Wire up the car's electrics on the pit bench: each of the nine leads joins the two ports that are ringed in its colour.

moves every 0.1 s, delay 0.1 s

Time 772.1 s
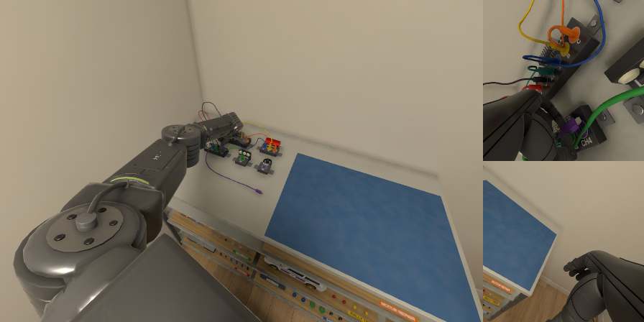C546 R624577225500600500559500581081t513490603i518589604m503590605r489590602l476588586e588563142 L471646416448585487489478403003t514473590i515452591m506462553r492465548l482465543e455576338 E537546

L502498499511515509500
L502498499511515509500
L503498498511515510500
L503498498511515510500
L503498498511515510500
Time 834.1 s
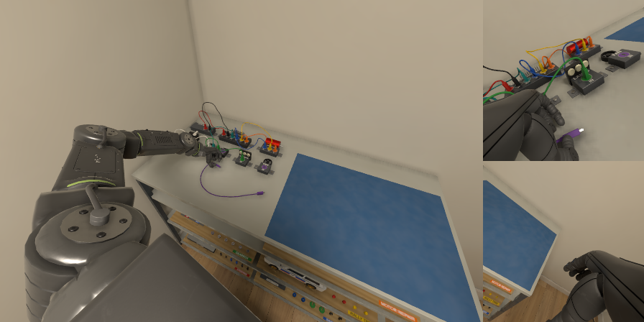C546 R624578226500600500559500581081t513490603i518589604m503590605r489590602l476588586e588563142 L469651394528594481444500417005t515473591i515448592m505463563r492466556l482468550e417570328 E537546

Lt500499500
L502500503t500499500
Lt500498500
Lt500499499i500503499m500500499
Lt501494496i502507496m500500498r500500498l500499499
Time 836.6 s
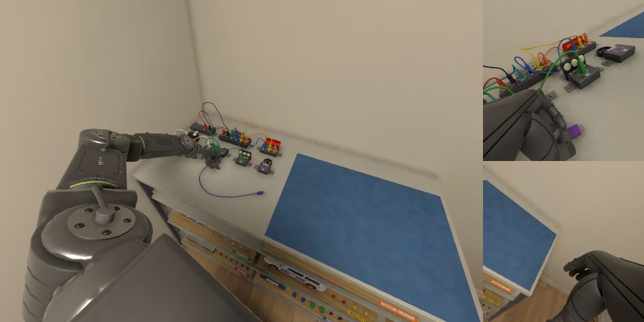C546 R624578226500600500559500581081t513490603i518589604m503590605r489590602l476588586e588563142 L468654392528594480443500418000t515469589i516452591m505464563r492466556l482467550e416571327 E537546

hold
hold
Lt498504503
hold
hold
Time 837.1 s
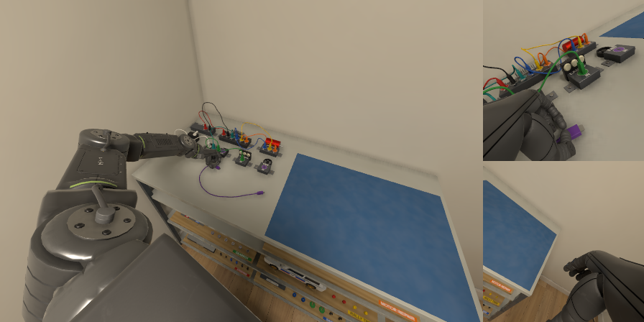C546 R624578226500600500559500581081t513490603i518589604m503590605r489590602l476588586e588563142 L468654392528594480443500418000t515469590i516452591m505464563r492466556l482467550e416571327 E537546

hold
L499500500
hold
Lt498504503
hold
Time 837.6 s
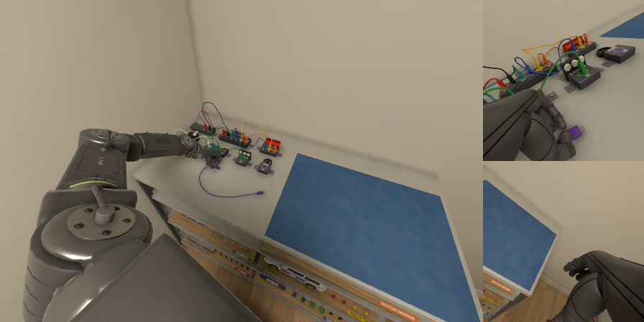C546 R624578226500600500559500581081t513490603i518589604m503590605r489590602l476588586e588563142 L468653392528594480443500418000t515469591i516452591m505464563r492466556l482467550e416571327 E537546

hold
Lt498506502i499497500
L499503498
L499504497t498506501
L499505497
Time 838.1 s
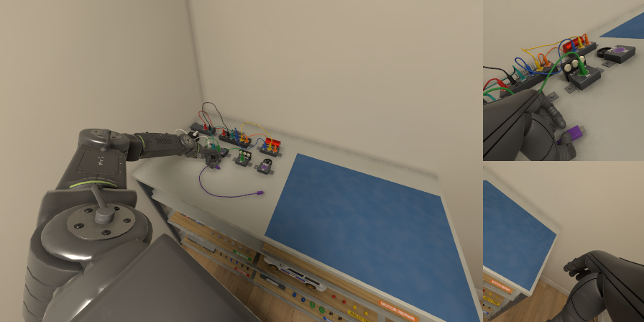C546 R624578226500600500559500581081t513490603i518589604m503590605r489590602l476588586e588563142 L468653392528594480443500418002t514471591i515450591m505464563r492466556l482467550e416571327 E537546

L499506497t499505502
L499506497
L499507497
L500508498t499506504
L500508499t499506505
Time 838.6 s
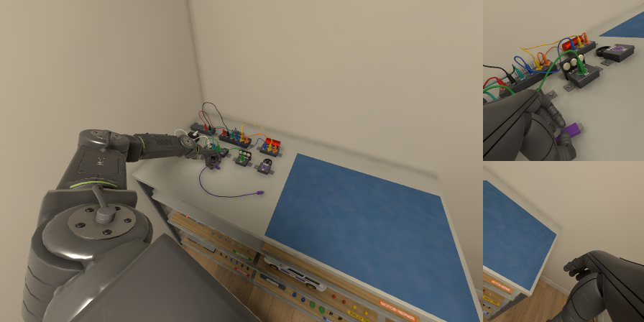C546 R624578226500600500559500581081t513490603i518589604m503590605r489590602l476588586e588563142 L467654391528594481443500418001t514470588i515449591m505464563r492466556l482467550e416572327 E537546

L500508499
Lt499505504
Lt500498501i501507497m500500498r500500499l500500499
Lt501492498i503512494m500500497r500500497l500500498
Lt500493499i502511494l501500498
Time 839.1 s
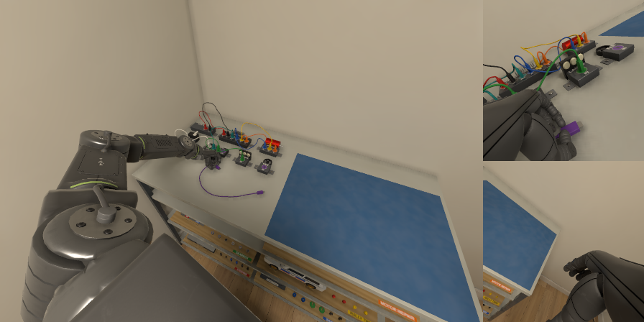C546 R624578226500600500559500581081t513490603i518589604m503590605r489590602l476588586e588563143 L467655392528594481443500418000t516469587i515450591m505463562r492466555l482467550e416572327 E537546

Lt500493499i501511493m500500497l501500498
Lt499496501i499509495m500500497r500500498l501500498
Lt499499503i500507498r500500498
Lt499503504i499504499m500500497r500500498l500500498
L500503498t499504505i499503500r500500498l500500498
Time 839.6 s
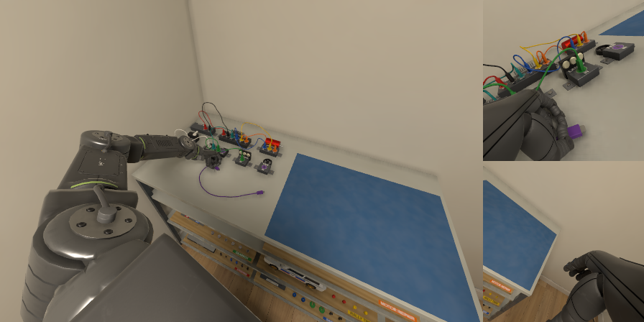C546 R624578226500600500559500581081t513490603i518589604m503590605r489590602l476588586e588563142 L467655392528594481443500418000t516463584i516454590m505463557r492466552l483467547e416572327 E537546

L500501498i500502499m500500497r500500498
L500500498t499505505i500499500m500499499r500499498l500499499
L502499497t499506505i500498500r500499499
L506499496m500500502r500499501l500499501
L510499494t499507505i499497501m500500505r500501504l500501503
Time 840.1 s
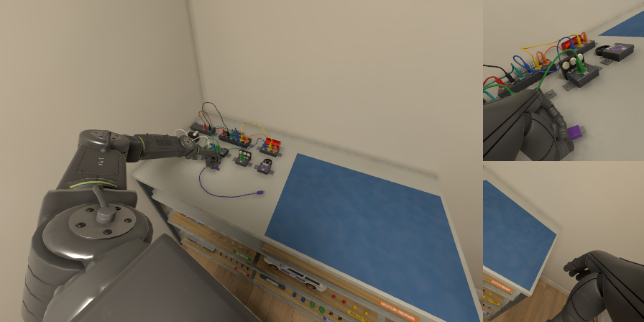C546 R624578226500600500559500581081t513490603i518589604m503590605r489590602l476588586e588563142 L468654391528594480443500418000t515465587i516452591m505463555r492466549l482466545e415571327 E537546

L513500492t499507505m500500505r500501504
L513501492t499507504m500500503
Lt500507504m500500502r500500502l500500501
Lt500507504m500500502l500500501
Lr500500502l500500501
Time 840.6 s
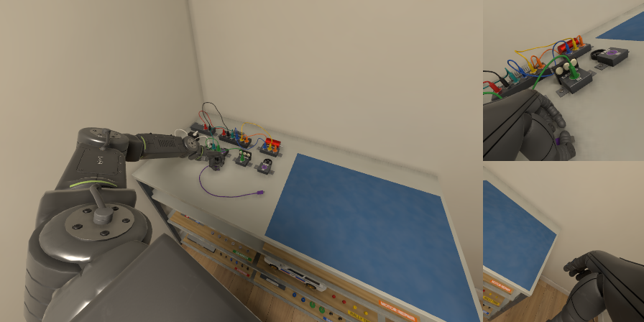C546 R624578226500600500559500581081t513490603i518589604m503590605r489590602l476588586e588563142 L472654389528594480443500418002t515471590i515450592m506463560r492467554l482467548e416570327 E537546

Lm500500502l500500501
Ll501500502
Lt498504503
Lt497503502
L499500500t497501501
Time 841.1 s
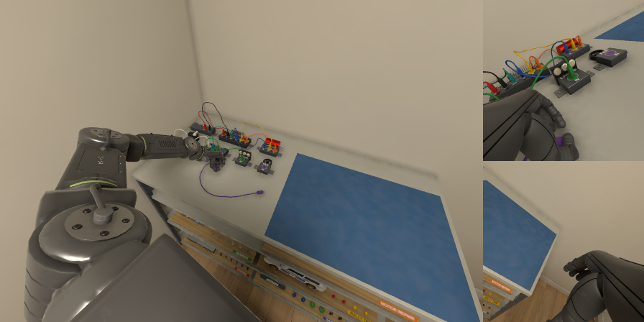C546 R624578226500600500559500581081t513490603i518589604m503590605r489590602l476588586e588563142 L472654389528594480443500418005t516474592i515450592m506463562r492467555l482467550e415571327 E537546

hold
Lt496500501
hold
Lt497499500
Lt497499500
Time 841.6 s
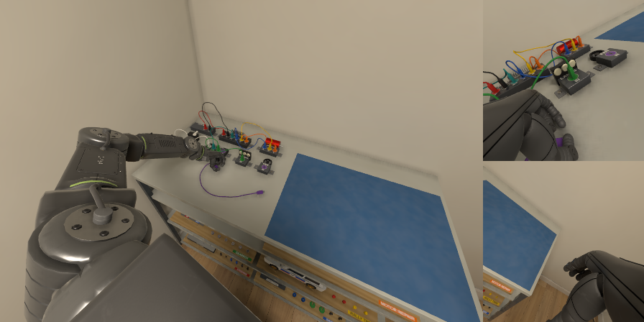C546 R624578226500600500559500581081t513490603i518589604m503590605r489590602l476588586e588563142 L473654389528594480443500418004t515473592i515450592m506463562r492467555l483467550e416570327 E537546

hold
Lt498499500
hold
Lt499501500i500499500
L501497497t499507501i499494500
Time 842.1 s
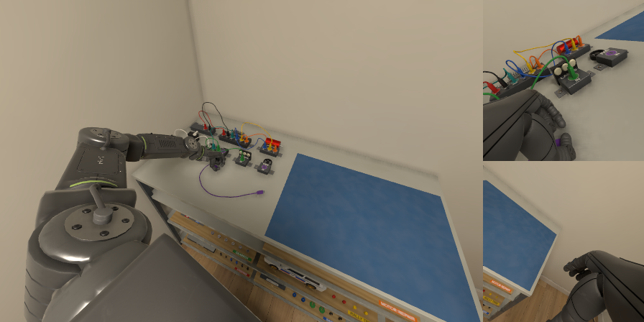C546 R624578226500600500559500581081t513490603i518589604m503590605r489590602l476588586e588563142 L472654389528594480443500418003t513472591i515450592m506463562r492467555l483467550e416571327 E537546

L503493495500501499500t499508501
L506490493t501505500
L507489493500502499500t502501499
L506491494
hold
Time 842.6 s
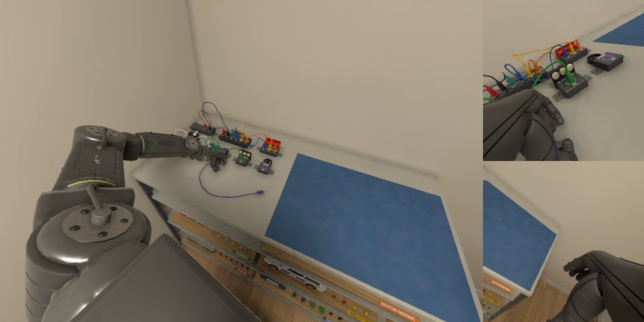C546 R624578226500600500559500581081t513490603i518589604m503590605r489590602l476588586e588563142 L474651387528594480441500419012t514478591i514444592m506463562r492467555l483467550e414568326 E537546

hold
hold
hold
hold
hold
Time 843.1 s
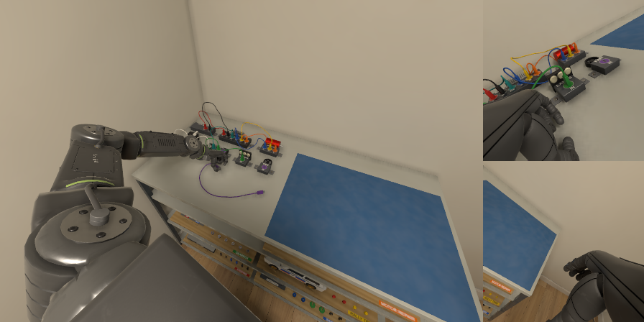C546 R624578226500600500559500581081t513490603i518589604m503590605r489590602l476588586e588563142 L475651386528594480441500419012t514478591i514444592m506463562r492467555l483467550e414568326 E537546

hold
hold
hold
hold
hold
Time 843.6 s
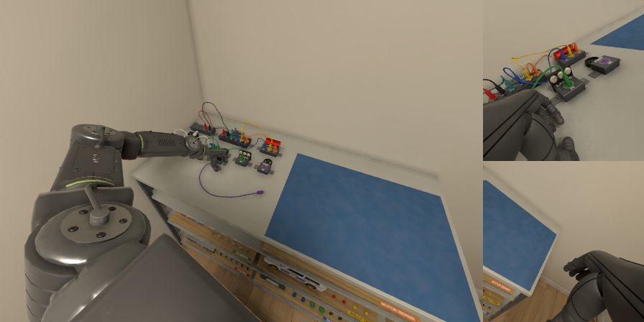C546 R624578226500600500559500581081t513490603i518589604m503590605r489590602l476588586e588563142 L475651386528594480441500419012t514478591i514444592m506463562r492467555l483467550e414568326 E537546

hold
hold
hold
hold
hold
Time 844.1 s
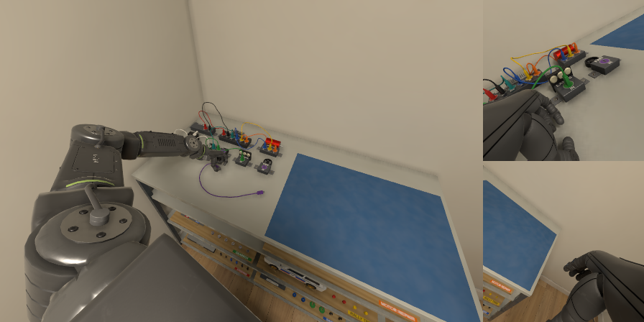C546 R624578226500600500559500581081t513490603i518589604m503590605r489590602l476588586e588563142 L475651386528594480441500419012t514478591i514444592m506463562r492467555l483467550e414568326 E537546

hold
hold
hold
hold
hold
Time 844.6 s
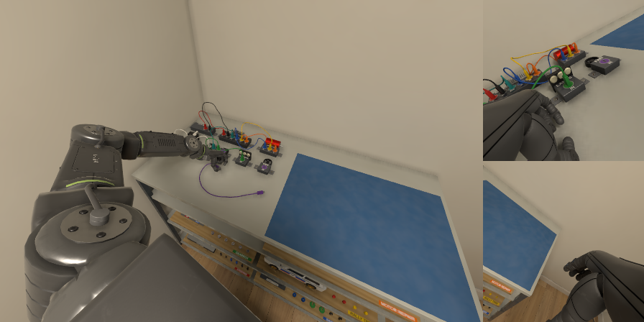C546 R624578226500600500559500581081t513490603i518589604m503590605r489590602l476588586e588563142 L475651386528594480441500419012t514478591i514444592m506463562r492467555l483467550e414568326 E537546

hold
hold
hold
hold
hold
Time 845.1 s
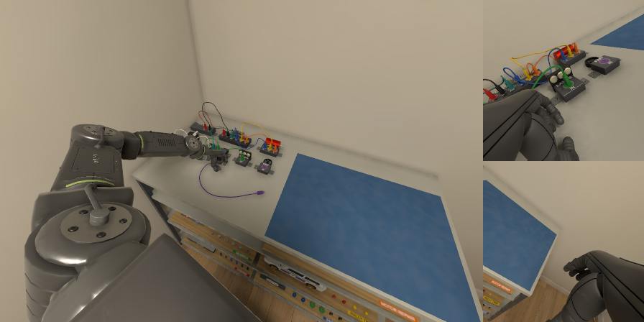C546 R624578226500600500559500581081t513490603i518589604m503590605r489590602l476588586e588563142 L475651386528594480441500419012t514478591i514444592m506463562r492467555l483467550e414568326 E537546

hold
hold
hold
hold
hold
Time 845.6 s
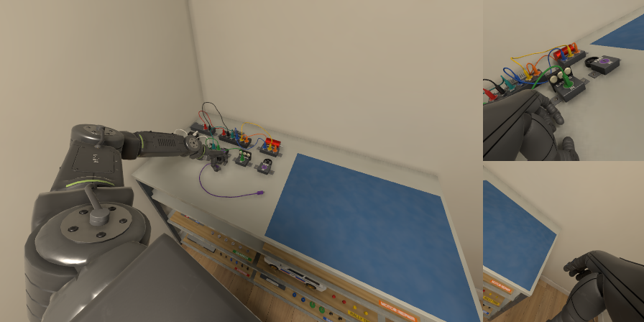C546 R624578226500600500559500581081t513490603i518589604m503590605r489590602l476588586e588563142 L475651386528594480441500419012t514478591i514444592m506463562r492467555l483467550e414568326 E537546

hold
L494499502500503500500
L488498505500506500500
L483498508500508500500
L482499509500508500500
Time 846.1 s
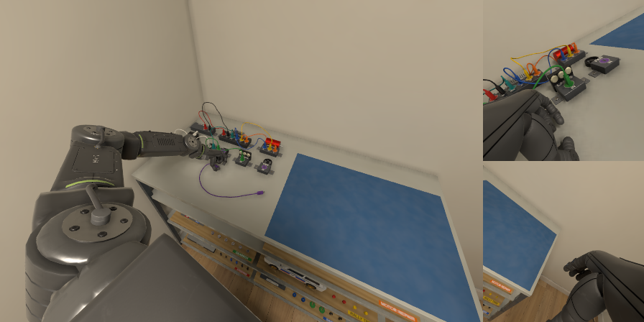C546 R624578226500600500559500581081t513490603i518589604m503590605r489590602l476588586e588563142 L473650387527594479438500422012t514478591i514444592m506463562r492467555l483467550e414569326 E537546

L482499508500508500500
L485499507501507500500
L490499504
hold
L498499500500501501500
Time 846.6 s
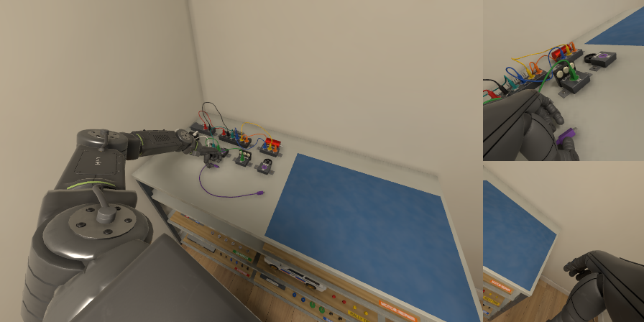C546 R624578226500600500559500581081t513490603i518589604m503590605r489590602l476588586e588563142 L467650390525594477430501428012t514478591i514444592m506463562r492467555l483467550e416571326 E537546

hold
hold
L499499499500500500500
L498492500t499505500i499495500
L497479502t499506500i499494500
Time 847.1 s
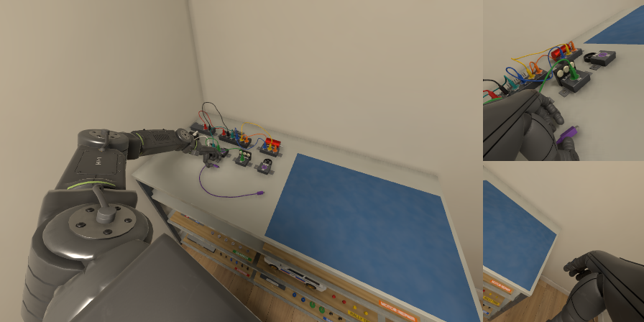C546 R624578226500600500559500581081t513490603i518589604m503590605r489590602l476588586e588563142 L466650390524594476430500429012t514478591i514444592m506463562r492467555l483467550e416571327 E537546

L501465503499498500500
L509456503498495502500
L523457502495491504500
L538464500493487506500
L550471498491483508500e515484512
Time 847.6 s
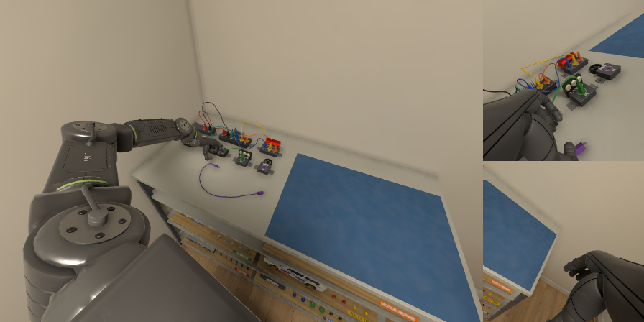C546 R624578226500600500559500581081t513490603i518589604m503590605r489590602l476588586e588563142 L470636392523594474435495424020t513483591i514438592m506463562r492467555l483467550e413563327 E537546

L556474497490481508500e524486518
L556476495490480509500
L553479492490480509500
L546484484493480506500
L539492475498480501500
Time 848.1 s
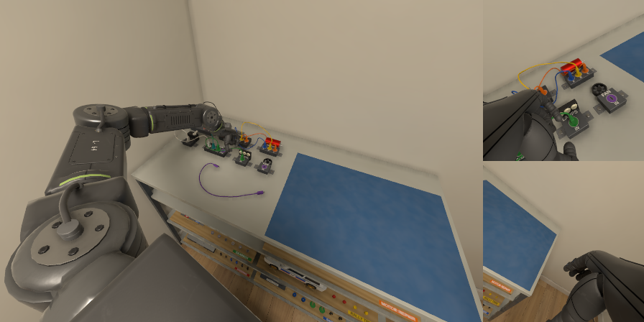C546 R624577226500600500559500581081t513490603i518589604m503590605r489590602l476588586e588563142 L493625390519592466459476412020t513483591i514438592m506463562r492467555l483467550e424558334 E537546

L530500464503481496500
L523507454507481492500
L519512447509481490500
L517514443510481489500
L517515443510481489500
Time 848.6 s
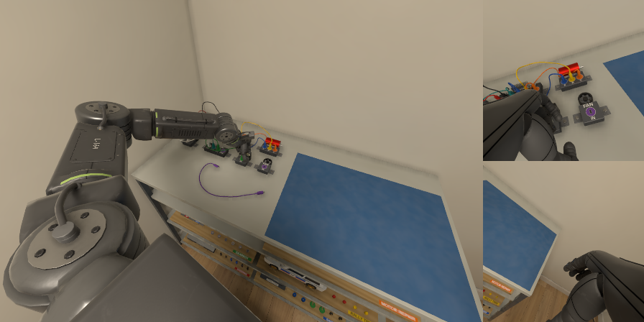C546 R624577226500600500559500581081t513490603i518589604m503590605r489590602l476588586e588563142 L506628371535592482487486402020t513483591i514438592m506463562r492467555l483467550e420559332 E537546

L517515443510481489500
L517518448509482490500
L515524456508485491500e520527504
L512530469506489493500e523527504
L508534482e519524502
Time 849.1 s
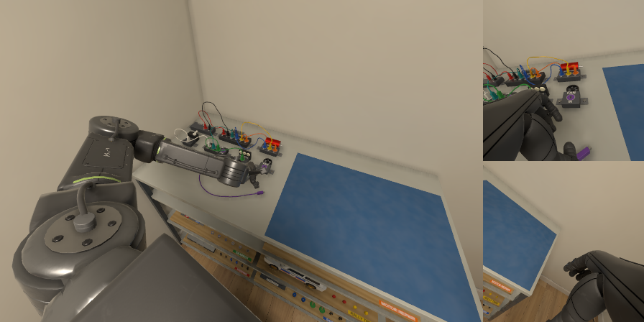C546 R624578226500600500559500581081t513490603i518589604m503590605r489590602l476588586e588563142 L513637351548588504510499400020t513483591i514438592m506463562r492467555l483467550e425570332 E537546

L505530492e514518501
L502519498e508511500
Le502504500
hold
hold
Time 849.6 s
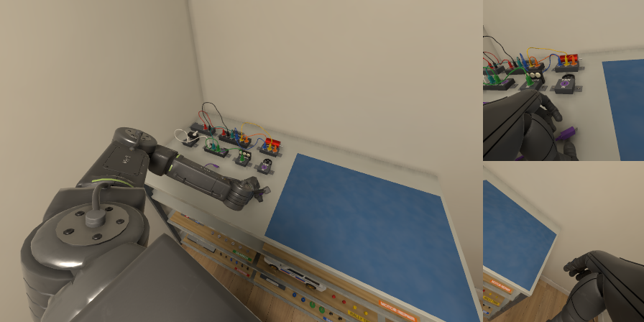C546 R624578226500600500559500581081t513490603i518589604m503590605r489590602l476588586e588563142 L515645349549587506512500401020t513483591i514438592m506463562r492467555l483467550e428575332 E537546

L500505501499497504500t501497500i501503500
L502511502498495509500t501495500i501506500
L504515504498493513500
L504516503498493514500
L503513501499494510500t500498500
